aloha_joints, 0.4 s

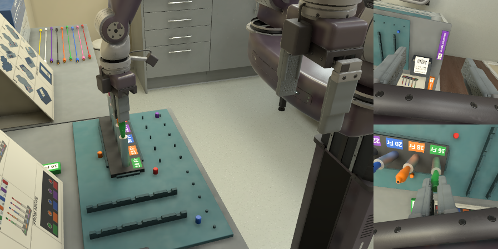R joints -6 32 37 79 0 32 -13, 474 -148 180, -1 -1 -100, -33 95 0, 13. L joints 22 -5 -3 139 0 50 -22, 269 275 406, 0 1 -100, 0 100 1, 94. Torso joints 915. Base. Camera 556 636 644, -26 -80 -54, -95 30 1
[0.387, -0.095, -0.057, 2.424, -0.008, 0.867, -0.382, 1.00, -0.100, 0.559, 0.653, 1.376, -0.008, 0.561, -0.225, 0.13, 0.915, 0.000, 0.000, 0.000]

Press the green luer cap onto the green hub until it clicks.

[0.384, -0.092, -0.058, 2.421, -0.009, 0.868, -0.379, 1.00, -0.100, 0.587, 0.658, 1.359, -0.008, 0.544, -0.225, 0.00, 0.914, 0.000, 0.000, 0.000]
